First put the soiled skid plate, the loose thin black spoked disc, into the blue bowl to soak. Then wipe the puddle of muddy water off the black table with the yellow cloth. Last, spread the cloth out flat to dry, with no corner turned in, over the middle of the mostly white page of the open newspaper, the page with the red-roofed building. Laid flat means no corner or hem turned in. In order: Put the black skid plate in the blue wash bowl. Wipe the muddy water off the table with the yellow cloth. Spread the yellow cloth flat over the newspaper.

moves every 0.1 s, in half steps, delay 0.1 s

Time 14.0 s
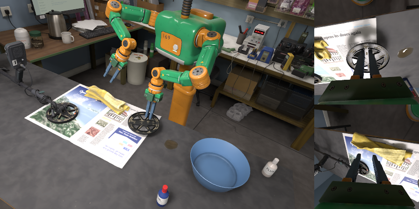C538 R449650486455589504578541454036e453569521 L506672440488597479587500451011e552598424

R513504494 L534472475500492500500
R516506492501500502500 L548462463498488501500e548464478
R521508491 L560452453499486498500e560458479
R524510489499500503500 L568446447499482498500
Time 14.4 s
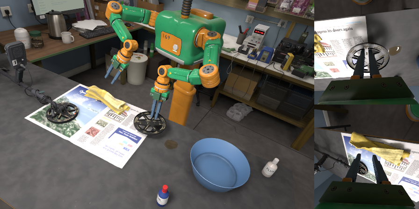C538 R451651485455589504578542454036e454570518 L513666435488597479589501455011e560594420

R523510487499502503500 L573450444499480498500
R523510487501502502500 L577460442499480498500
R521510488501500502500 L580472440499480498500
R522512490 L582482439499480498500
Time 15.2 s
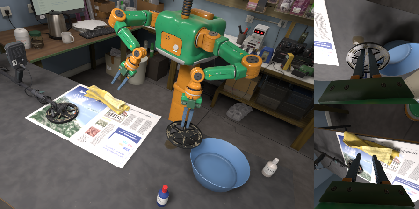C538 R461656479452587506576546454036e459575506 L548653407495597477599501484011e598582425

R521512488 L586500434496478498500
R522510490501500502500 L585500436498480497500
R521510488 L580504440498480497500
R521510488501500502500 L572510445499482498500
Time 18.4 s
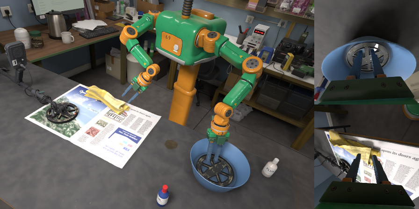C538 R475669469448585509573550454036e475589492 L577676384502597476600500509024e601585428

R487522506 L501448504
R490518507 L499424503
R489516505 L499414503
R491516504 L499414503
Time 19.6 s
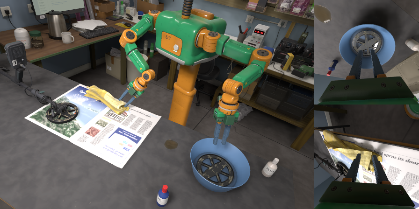C538 R471677470447585509574550454036e474594494 L577649384502597476600500508024e610579435

hold
hold
hold
hold
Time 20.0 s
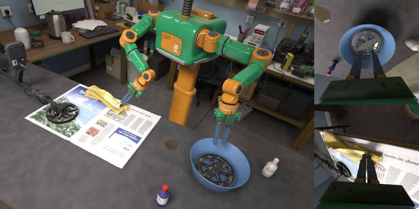C538 R471677470448585509573550454003e474594494 L577649384502597476600500509024e610579435

hold
hold
hold
hold
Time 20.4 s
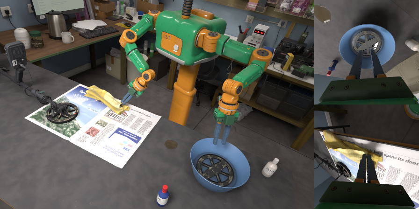C538 R471677470448585509573550454003e474594494 L577649384502597476600500509024e609579435

R500492500498500501500 L493498507498502501526
R499484498497502502500 L486498512497508502500
R496472498494506502500 L473498518497514502500
R496460498493508500500 L463496524497518502500
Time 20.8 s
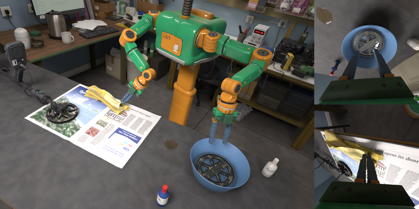C538 R471675470447584508573550453003e474593494 L575649385501597474600501505050e610579435

R494446494490508499500 L449496532495524503500
R493436493488510501500 L439496538493530507500
R493428493487514502500 L432494543493534507500
R492424491484514501500 L431494544493534507500
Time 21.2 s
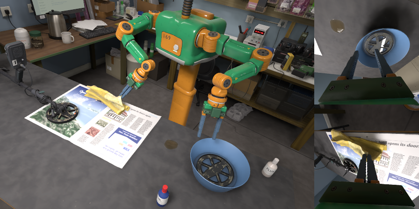C538 R470662468448585505569545444003e469586495 L563649392492595470599503485050e610578435

R492422491484514501500 L429494545493536507500
R491424489487514502500 L427494546493536507500
R489424488487516502500 L426494547493536507500
R489426483484516501500 L424494545493536507500
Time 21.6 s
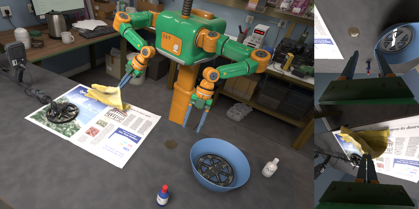C538 R468646465448586501563539432003e466576498 L548647401481593468591505460050e608579433

R487428480482516502500 L427494546493536507500
R483428478481516501500e501460509 L427494546493536507500
R482430473481518501500 L428492548493536507500
R480432470481518501500 L427492549492536506500
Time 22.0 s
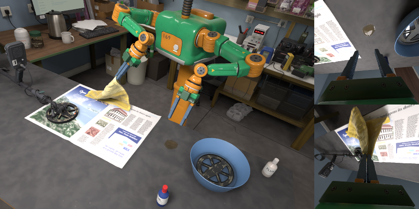C538 R465632461448585497555531422003e465568501 L534646409470590469580506440050e602582428

R481432467479518502500 L428494548492536506500e451512473
R480432466479518502500 L428494548493538507500e451510477
R480432466479518502500 L428494548493538507500e448510479
R478432467479518502500 L428494548493536507500e446510480
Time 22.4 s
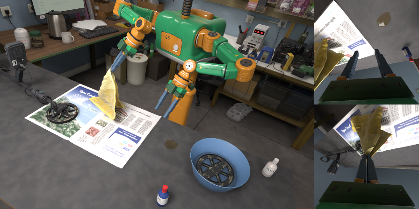C538 R460615452447585492542518411003e466562501 L516645420457587474557504418050e591585422

R479436468479516502500 L432494545493534507500
R481440472479516502500 L436494545493532507500
R485448477482514502500 L446494538493528504500
R489458481487510502500 L458496530495522503500
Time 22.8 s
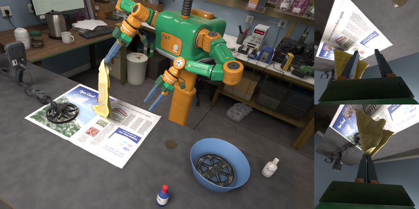C538 R456602445446583487531505405003e470557500 L502644429448583481536501407050e579587419

R491472487491508501500 L471496522496516505500
R494482492493504500500 L481498515498510504500
R499490498496502501500 L491498508
R499496503
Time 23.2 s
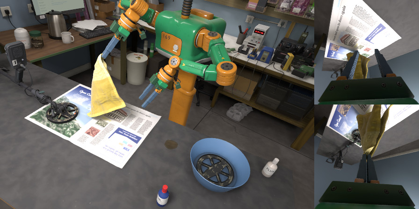C538 R454596441445582485526500404003e473555499 L496643433445582485526500403050e574588418

hold
hold
hold
hold
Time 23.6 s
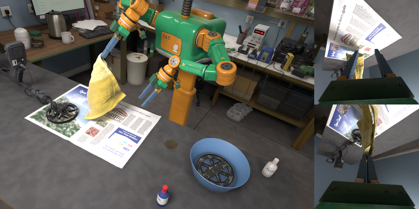C538 R454596441445582485526500403003e473555499 L496643433445582485526500403050e573588418

hold
hold
hold
hold
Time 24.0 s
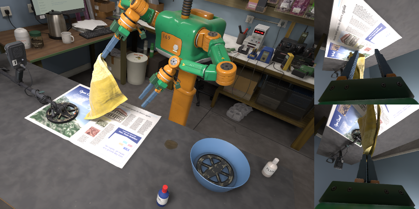C538 R454596441445582485526500403003e473555499 L496643433445582485526500403050e573588418

hold
hold
hold
hold
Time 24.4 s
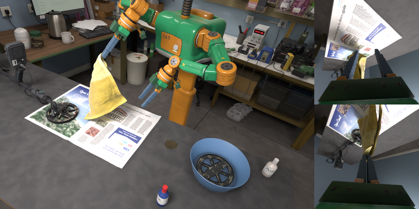C538 R454596441445582485526500403003e473555499 L496643433445582485526500403050e573588418

hold
hold
hold
hold
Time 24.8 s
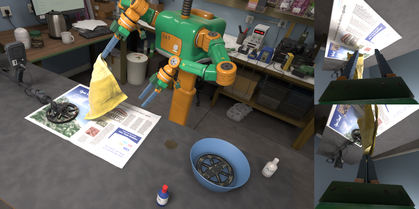C538 R454596441445582485526500403003e473555499 L496643433445582485526500403050e573588418

hold
hold
hold
hold
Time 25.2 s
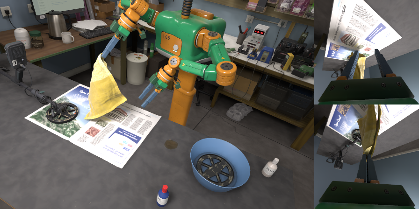C538 R454596441445582485526500403003e473555499 L496643433445582485526500403050e573588418

hold
hold
hold
hold
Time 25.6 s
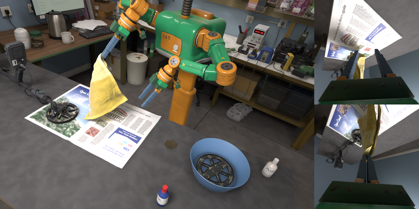C538 R454596441445582485526500403003e473555499 L496643433445582485526500403050e573588418

hold
hold
hold
hold
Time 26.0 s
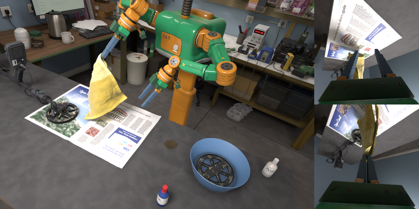C538 R454596441445582485526500403003e473555499 L496643433445582485526500403050e573588418

hold
hold
hold
hold
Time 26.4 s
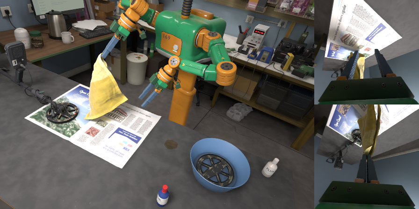C538 R454596441445582485526500403003e473555499 L496643433445582485526500403050e573588418

hold
hold
hold
hold
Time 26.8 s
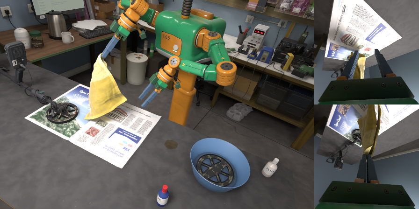C538 R454596441445582485526500403003e473555499 L496643433445582485526500403050e573588418

hold
hold
hold
hold
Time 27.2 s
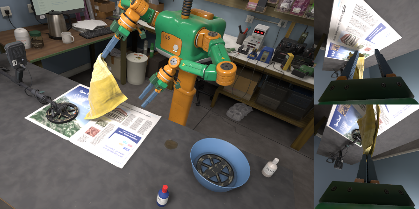C538 R454596441445582485526500403003e473555499 L496643433445582485526500403050e573588418

hold
L492500510498496501492
L483502518498490504500
L471502529498482504500
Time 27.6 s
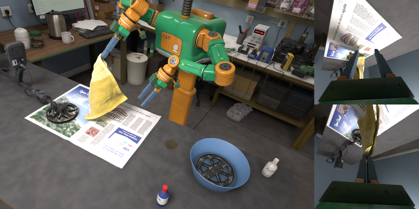C538 R454596441445582485526500403003e473555499 L495643434444581483528499404042e572589418

L461500538497474507500
L457500543496470508500e406526521
L457500540496472508500
L469500533497478507500
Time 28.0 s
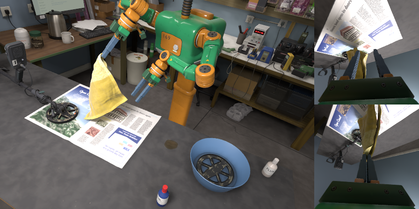C538 R454596441445582485526500403003e473555499 L486644442446579471546499411042e556594421

L481498522499486506500
L493498512
L501500504499498503500
L501500502
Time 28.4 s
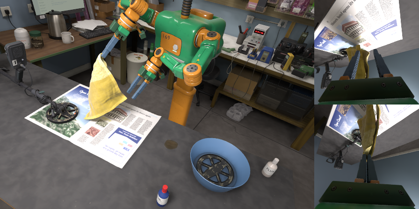C538 R454596442445582485526500403003e473555499 L483644445446577465554499416042e545597426

hold
hold
hold
hold
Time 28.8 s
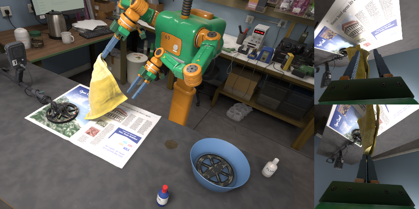C538 R454596441445582485526500403003e473555499 L483644445446576465554500416042e545598426

hold
hold
hold
hold
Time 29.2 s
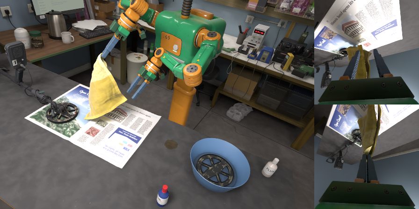C538 R454596441445582485526500403003e473555499 L483644445446576465554500416042e545598426

L496498498498502501500
L490498492496502505500
L483498482492504513500
L477496477491504518500
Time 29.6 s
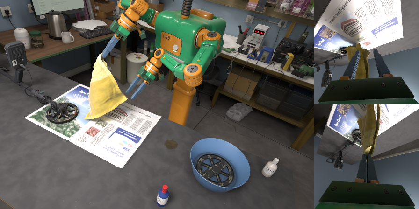C538 R454596441445582485526500403003e473555499 L481644444444575464554499416042e546598426

L473496474491504518500
L475496476489506517500
L481496482490506514500
L488498489492502510500
